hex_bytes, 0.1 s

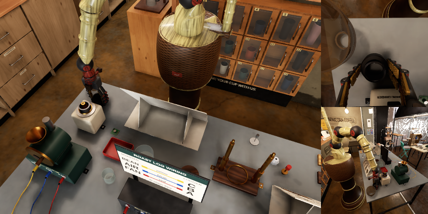R -390 1037 893, 1 100 1, 93 -1 -36, 80. Camera 1062, -2 78 62, 100 2 0

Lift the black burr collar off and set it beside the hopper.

8008008008008008003D4
